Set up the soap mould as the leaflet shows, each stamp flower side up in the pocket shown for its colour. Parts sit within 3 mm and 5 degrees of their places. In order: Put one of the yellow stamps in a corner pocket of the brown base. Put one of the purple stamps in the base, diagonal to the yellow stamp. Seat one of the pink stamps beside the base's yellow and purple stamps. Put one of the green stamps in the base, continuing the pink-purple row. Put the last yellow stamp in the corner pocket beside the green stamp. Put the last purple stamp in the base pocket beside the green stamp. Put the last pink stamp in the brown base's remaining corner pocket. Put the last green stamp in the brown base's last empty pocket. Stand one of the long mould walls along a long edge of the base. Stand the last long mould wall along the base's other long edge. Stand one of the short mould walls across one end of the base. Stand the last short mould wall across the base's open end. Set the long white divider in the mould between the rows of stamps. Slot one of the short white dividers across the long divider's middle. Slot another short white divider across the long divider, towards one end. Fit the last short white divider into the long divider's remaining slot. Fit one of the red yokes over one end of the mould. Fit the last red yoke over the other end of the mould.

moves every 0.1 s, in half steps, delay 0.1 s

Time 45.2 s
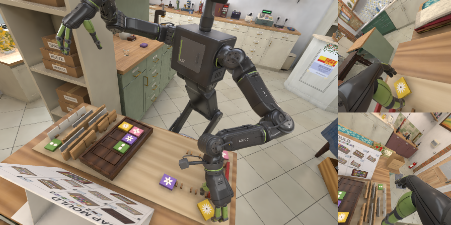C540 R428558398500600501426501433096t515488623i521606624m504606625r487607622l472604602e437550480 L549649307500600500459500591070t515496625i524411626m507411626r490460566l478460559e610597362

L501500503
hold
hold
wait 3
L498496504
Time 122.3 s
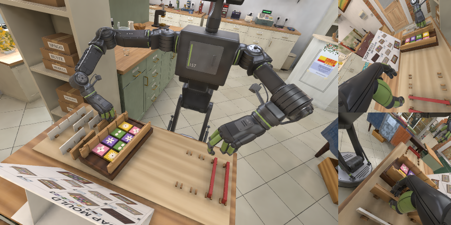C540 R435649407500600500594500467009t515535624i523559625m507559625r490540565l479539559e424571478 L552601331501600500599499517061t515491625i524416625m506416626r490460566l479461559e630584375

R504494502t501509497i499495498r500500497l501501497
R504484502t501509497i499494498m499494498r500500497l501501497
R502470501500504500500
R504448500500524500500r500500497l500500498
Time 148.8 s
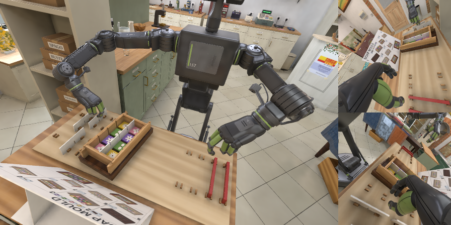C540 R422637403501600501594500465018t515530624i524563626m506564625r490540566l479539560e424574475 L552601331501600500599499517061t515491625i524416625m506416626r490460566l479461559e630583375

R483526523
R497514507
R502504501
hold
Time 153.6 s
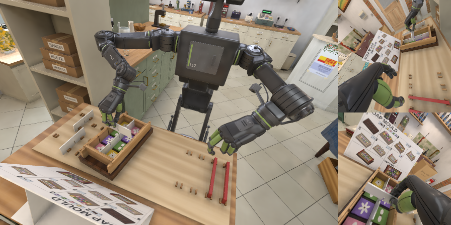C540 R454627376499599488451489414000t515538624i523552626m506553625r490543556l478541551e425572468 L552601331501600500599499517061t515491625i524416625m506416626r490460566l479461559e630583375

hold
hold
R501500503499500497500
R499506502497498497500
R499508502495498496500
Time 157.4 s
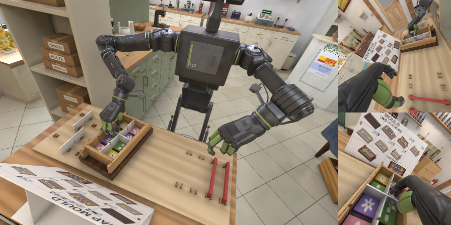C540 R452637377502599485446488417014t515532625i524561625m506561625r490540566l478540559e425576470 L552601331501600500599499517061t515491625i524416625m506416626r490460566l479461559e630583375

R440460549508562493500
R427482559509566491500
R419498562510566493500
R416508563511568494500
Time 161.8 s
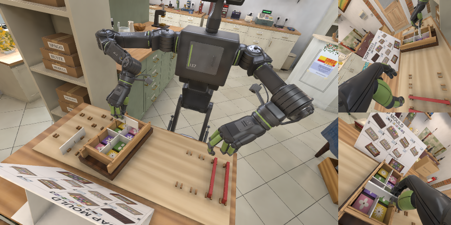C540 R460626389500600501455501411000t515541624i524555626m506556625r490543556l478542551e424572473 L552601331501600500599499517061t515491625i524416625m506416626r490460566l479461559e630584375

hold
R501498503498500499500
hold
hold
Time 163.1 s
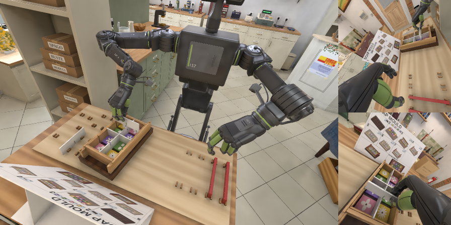C540 R460630389502600494452496412000t515541624i524555626m506556625r490543556l478542551e424574475 L552601331501600500599499517061t515491625i524416625m506416626r490460566l479461559e630584375

R502508501
R501508503
R503506503
hold
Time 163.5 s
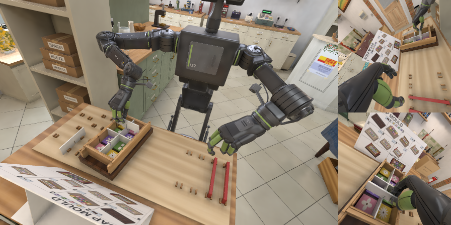C540 R460632389502600494452496412000t515541624i524555626m506556625r490543556l478542551e424574475 L552601331501600500599499517061t515491625i524416625m506416626r490460566l479461559e630584375

Rt501512496i498492497
hold
hold
R502506501
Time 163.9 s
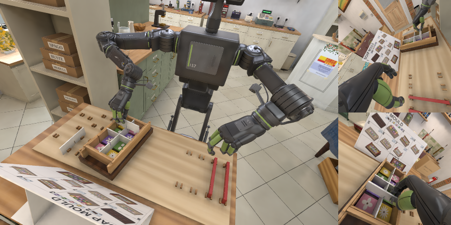C540 R460633389502600494452496412000t515541625i524555626m506556625r490543556l478542551e424575475 L552601331501600500599499517061t515491625i524416625m506416626r490460566l479461559e630584375

R502520501e502500490
R500532500
R500534500
R501530503
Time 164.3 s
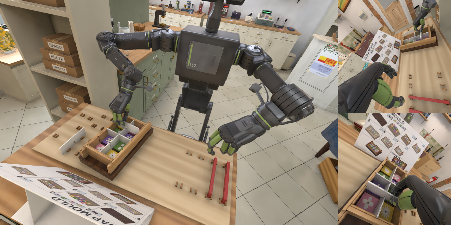C540 R460638389502600494452496412000t515541625i524555626m506555625r490543556l478542551e425576474 L552601331501600500599499517061t515491625i524416625m506416626r490460566l479461559e630583375

R501518503t501512496m500495498
R501508503t500505498i499497499m500498499
Rt500499500i500501500m500501500
Rt500497500i500503500m500503500
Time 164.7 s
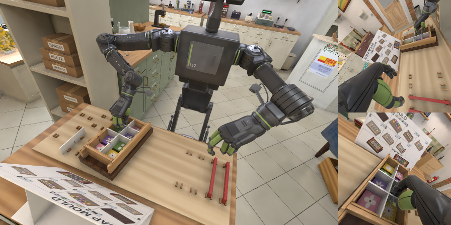C540 R460642389502600494452496412000t515540625i523555626m506556625r490543556l478542551e425577474 L552601331501600500599499517061t515491625i524416625m506416626r490460566l479461559e630583375

Rt500496500i500504500m500504500
Rt500492500i500506500m500507500r500499502l500499501
Rt500494500i500504500m500503500r500498506l501498505
Rr500499504l500499503
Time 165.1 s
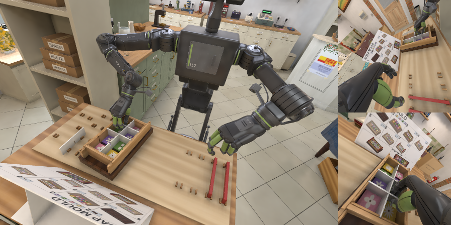C540 R460642389502600494452496412012t514534625i524560626m506562625r490542557l478541552e425577474 L552601331501600500599499517061t515491625i524416625m506416626r490460566l479461559e630583375

Rr500497504l501498505
Rr500498504l500499504
hold
hold
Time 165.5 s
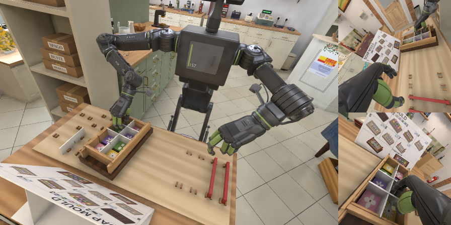C540 R460642389502600494452496412014t515532625i524561626m506561625r490539563l478539558e425577474 L552601331501600500599499517061t515491625i524416625m506416626r490460566l479461559e630583375

R502486501r500500502l501500501
R498472499500506500500r500501501
R478454494500526500500r500501501
R456446491503548499500t500498500i500502500m500502501r500501501
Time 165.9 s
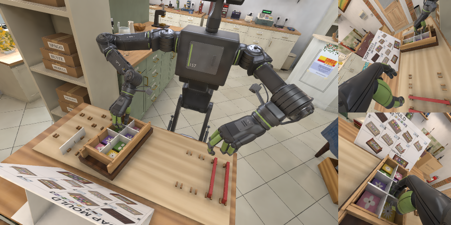C540 R459638389502600494449496414014t515532625i524561626m506561625r490540565l479539559e425575473 L552601331501600500599499517061t515491625i524416625m506416626r490460566l479461559e630583375

R432460484503562497500
R417480479503566497500m500502500
R409498478503566497500e507500461
R406508479504566500500e509502456
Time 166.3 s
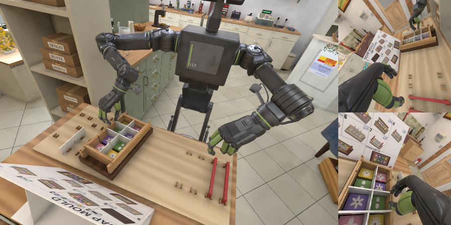C540 R443632385502600496416499445018t514530625i524563626m506563625r490540566l479539559e426575466 L552601331501600500599499517061t515491625i524416625m506416626r490460566l479461559e630583375

R408514480504568500500e514506447
R410518480504568500500
R411524479502566501500
R414526480502564501500
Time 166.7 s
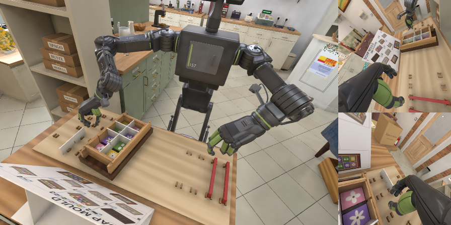C540 R423636380501600499400501493018t514530625i524563626m506564625r490540566l479539559e429577455 L552601331501600500599499517061t515491625i524416625m506416626r490460566l479461559e630583375

R428528484504556502500
R444524487501544503500
R466516493501528503500
R486510498501514503500
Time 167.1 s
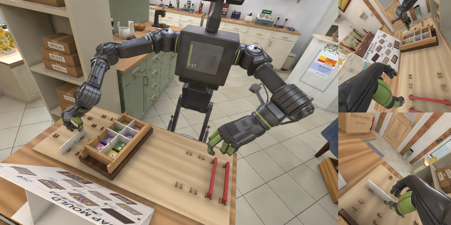C540 R408642376501600500405501530018t514530625i524563626m506564625r490540566l479539559e435580444 L552601331501600500599499517061t515491625i524416625m506416626r490460566l479461559e630583375

R497504501
hold
hold
hold
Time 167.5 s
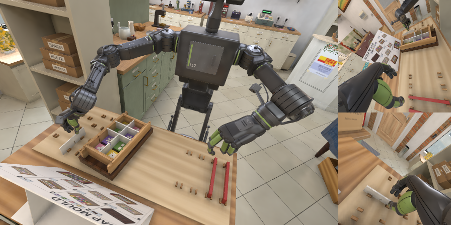C540 R407643376500600501406500534018t514530625i524563626m506564625r490540566l479539559e435581443 L552601331501600500599499517061t515491625i524416625m506416626r490460566l479461559e630583375

R504502502
R506508505
R506522505
R503532503
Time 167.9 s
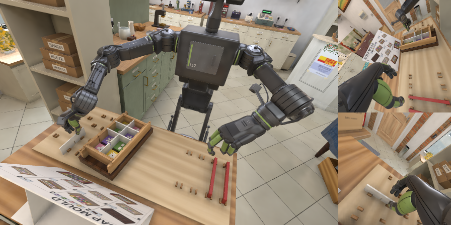C540 R408645376500600501406500534018t514530625i524563626m506564625r490540566l479539559e436582443 L552601331501600500599499517061t515491625i524416625m506416626r490460566l479461559e630583375

R502528501
R502518501t501506500i500494500m500495500
hold
R501500503t500506500i500494500m500495500
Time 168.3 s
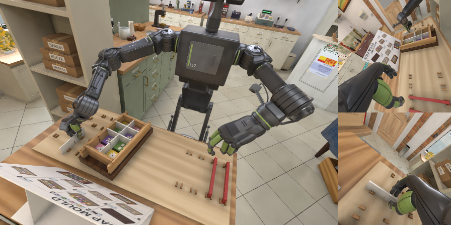C540 R408650376500600501406500534010t515534625i524559626m506560625r490540566l479539559e437584443 L552601331501600500599499517061t515491625i524416625m506416626r490460566l479461559e630583375

Rt500506500i500494500m500495500
Rt500505500i500494500m500495500
Rt500506500i500494500m500495500
Rt500501499i500498499m500495500
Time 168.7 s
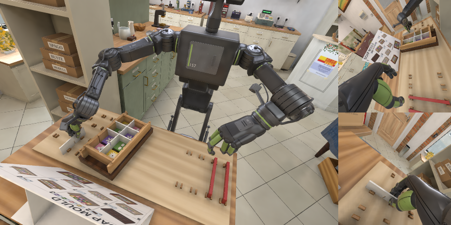C540 R408650376500600501406500534001t515538625i524554627m506555626r490540566l479539559e437584443 L552601331501600500599499517061t515491625i524416625m506416626r490460566l479461559e630583375

Rt500507498i499496498m500499499
Rt501512496i498494498m500497498r500500498l500500498
Rt502517494i498492497m500496497r500500497
Rl501500497e502492496
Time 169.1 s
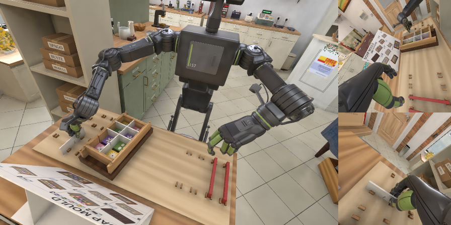C540 R408650376500600501406500534000t515539625i524554626m507554625r490540564l479539558e437584443 L552601331501600500599499517061t515491625i524416625m506416626r490460566l479461559e630583375

R502484501m499494497r500500497
R504468502500496500500t501514495r500500497l501500498
R506444501498476499500l500500498
R512426499500452500500r500500497l500500498
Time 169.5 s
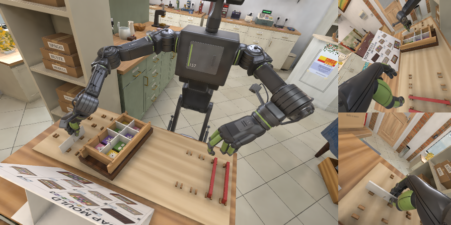C540 R408644376500600500404500527000t515540625i524553626m506554625r490540561l479539555e434581445 L552601331501600500599499517061t515491625i524416625m506416626r490460566l479461559e630583375

R527416495500438500500
R543422489500432500500t502514495r500501497l500501498
R559434483500432500500
R570448477500432500500e489476524
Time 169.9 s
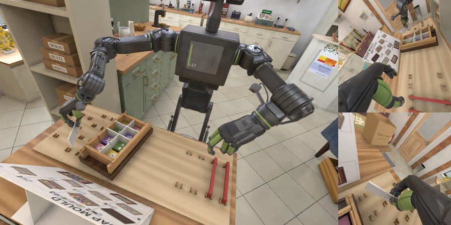C540 R416629373500600500402500479000t515540625i524553626m506554625r491541558l479540553e429574455 L552601331501600500599499517061t515491625i524416625m506416626r490460566l479461559e630583375

R581466473501430498500r499501498l500501498e493482515
R585480473501430498500e497490507
R587492474500432500500
R585500473498434499500r500502499
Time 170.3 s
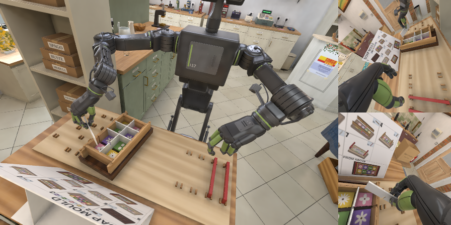C540 R434624368499600501426500433000t515540625i524553626m506554625r490541556l478541551e428571458 L552601331501600500599499517061t515491625i524416625m506416626r490460566l479461559e630584375

R573506476499442497500
R557510482499454497500
R535510490500470500500
R519506498500484500500
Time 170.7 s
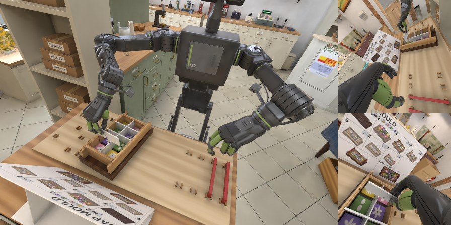C540 R446626363500600501453501412000t515540625i524553626m506554625r490543556l478541551e428573457 L552601331501600500599499517061t515491625i524416625m506416626r490460566l479461559e630584375

hold
hold
R501498503
R502498501
R502498501
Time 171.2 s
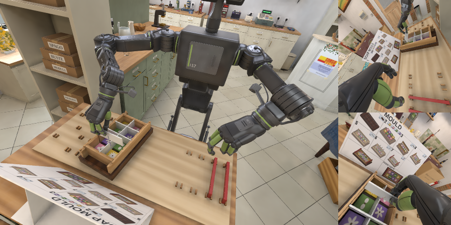C540 R447627363500600501456501410000t515540625i524553626m506554625r490543556l478541551e428573457 L552601331501600500599499517061t515491625i524416625m506416626r490460566l479461559e630584375

R504502502496504500500
R503506503492506503500
R505510504491508505500
R505510504
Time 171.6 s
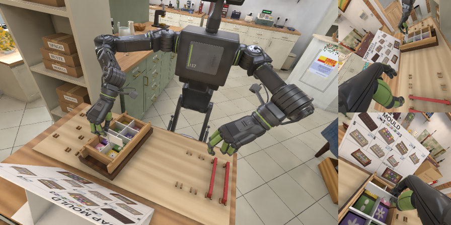C540 R447628363498600496452496412000t515540625i524553626m506554625r490543556l478541551e428574458 L552601331501600500599499517061t515491625i524416625m506416626r490460566l479461559e630584375

R503510503
R502510501
R502510501
R501508503
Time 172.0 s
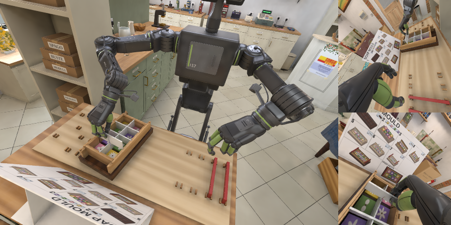C540 R448631363498600496452495413000t515540625i524553626m506554625r490543556l478541551e428576457 L552601331501600500599499517061t515491625i524416625m506416626r490460566l479461559e630584375

R501508503
R501508503
R502504501
hold
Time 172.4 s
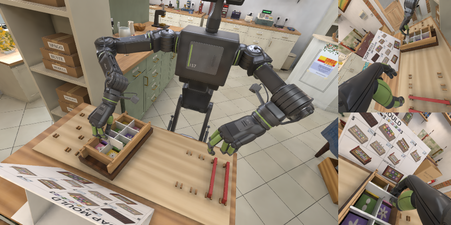C540 R448633364498600496452495413000t515540625i524553626m506554625r490543556l478541551e428576457 L552601331501600500599499517061t515491625i524416625m506416626r490460566l479461559e630584375

hold
hold
R501510503
R501524503
R501534503e504506491
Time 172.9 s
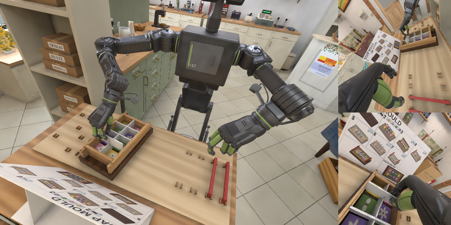C540 R448635364498600496452495413000t515540625i524553626m506554625r490543556l478541551e428577457 L552601331501600500599499517061t515491625i524416625m506416626r490460566l479461559e630584375

R500534500
R502524501
R504516502t502511497i498493498m500495498
R501506503t501504499i499498499m500498499
